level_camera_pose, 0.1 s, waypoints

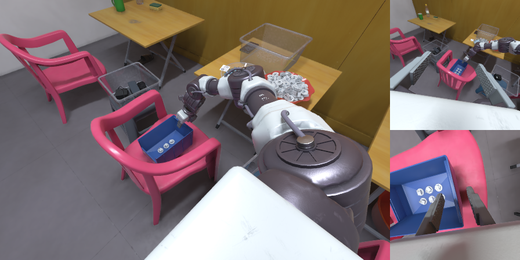R -59 730 628, -26 94 22, 70 3 71, 50. L -335 164 166, 24 36 90, 94 15 -31, 104. Camera 1116, 0 78 62, 100 0 0
R485683407474594522570503571050 L416541292524536590594515469104

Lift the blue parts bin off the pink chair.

R483690409475594522570502572024 L417541291524536590594515469104
